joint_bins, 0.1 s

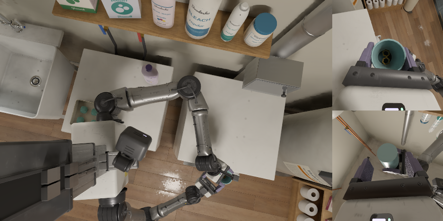R joints 12 25 -19 114 -18 12 54, 528 -154 227, 65 54 53, -64 77 0, 80. L joints 98 11 -90 98 57 -59 -121, 556 -136 295, 58 -49 -65, -65 -76 -1, 62. Torso joints 422. Base. Camera 287 65 1319, 2 13 -99, 100 -7 1

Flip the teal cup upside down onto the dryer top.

133 127 125 126 128 125 128 217 128 128 128 128 128 128 128 148 128 128 128 128
